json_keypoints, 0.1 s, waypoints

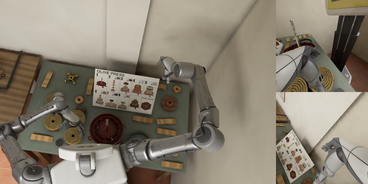R 442 -510 519, 0 0 -100, 100 0 0, 104, tips 9 -10 133, 25 112 135, 7 113 135, -11 113 131. L 377 53 119, -45 32 -83, 56 83 1, 104, tips 7 23 126, 25 -126 127, 6 -125 127, -11 -126 123. Base. Camera -152 -20 1769, 37 -23 -90, -31 -94 11
{"right": {"points": [441.8, -510.2, 638.6, 379.7, -510.0, 518.7, 503.4, -510.0, 518.5], "thumb": [8.8, -10.0, 133.1], "index": [24.9, 112.3, 134.9], "middle": [6.5, 112.7, 135.3], "ring": [-11.4, 113.1, 131.3]}, "left": {"points": [431.1, 14.7, 218.8, 411.5, 104.2, 119.6, 342.1, 1.7, 118.1], "thumb": [7.3, 22.6, 126.4], "index": [24.9, -125.5, 126.7], "middle": [6.3, -125.5, 127.3], "ring": [-11.4, -125.9, 123.2]}, "base": [0.0, 0.0, 0.000]}

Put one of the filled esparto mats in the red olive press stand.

{"right": {"points": [442.0, -510.1, 638.3, 380.0, -510.0, 518.4, 503.7, -510.0, 518.3], "thumb": [8.8, -9.9, 133.1]}, "left": {"points": [423.5, 15.4, 193.2, 406.5, 104.7, 93.4, 332.9, 5.2, 93.7], "thumb": [6.8, 22.8, 126.2], "index": [24.9, -125.7, 126.6], "middle": [6.4, -125.6, 127.3]}}
